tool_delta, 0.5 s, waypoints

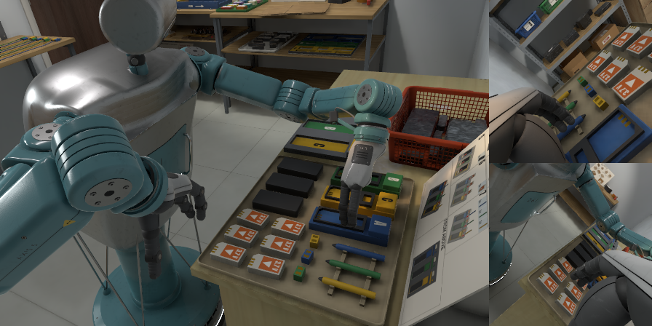R -132 365 389, -1 100 0, 33 1 95, 96, tips 15 -12 123, 21 106 124, 4 106 125. L 173 502 589, 0 100 0, 43 0 90, 68, tips 15 -5 125, 21 -89 126, 4 -88 125. Base. Camera 1317, -5 54 84, 100 9 0

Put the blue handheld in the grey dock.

R500500500t500500500i500500500 L497500527499500499501t500500500i500500500m500500500 B500500500
